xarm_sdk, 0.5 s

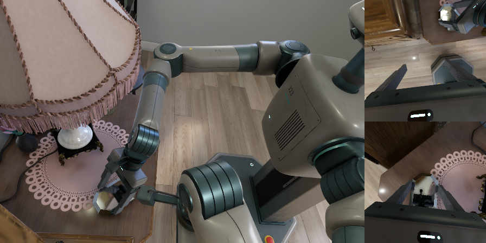R 635 167 31, 34 28 -90, 64 -77 0, 91. L 446 317 226, 0 0 -100, 0 -100 0, 128. Camera 540 441 766, -15 -64 -75, -98 1 19
right.set_servo_cartesian([634.7, 166.6, 31.3, 179.8, -26.1, 39.9])
right.set_gripper_position(607)
left.set_servo_cartesian([446.1, 317.0, 226.0, 179.9, 0.1, 0.0])
left.set_gripper_position(850)

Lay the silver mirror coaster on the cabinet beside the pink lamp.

right.set_servo_cartesian([626.1, 174.6, 20.4, 180.0, -26.0, 39.9])
right.set_gripper_position(542)
left.set_servo_cartesian([446.1, 316.9, 225.9, 180.0, 0.1, 0.0])
